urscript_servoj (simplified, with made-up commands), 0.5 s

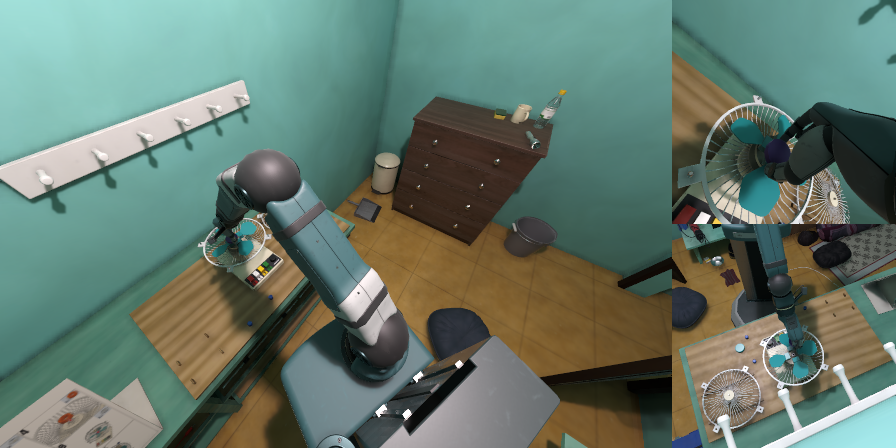R joints -17 39 100 4 0, 642 194 988, -1 0 -100, 96 29 -1, 24, tips 15 20 124, 15 74 125, 6 45 63. Torso joints 718. Base. Camera 5 131 1666, 54 -35 -77, -54 -84 0
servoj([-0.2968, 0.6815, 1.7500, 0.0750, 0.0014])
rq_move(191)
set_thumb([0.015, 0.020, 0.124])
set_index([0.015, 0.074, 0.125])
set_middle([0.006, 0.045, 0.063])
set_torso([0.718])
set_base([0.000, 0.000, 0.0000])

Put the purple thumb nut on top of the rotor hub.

servoj([-0.2735, 0.7766, 1.6231, 0.0975, -0.0046])
rq_move(232)
set_thumb([0.016, 0.032, 0.122])
set_index([0.016, 0.063, 0.123])
set_base([0.000, 0.000, -0.0001])
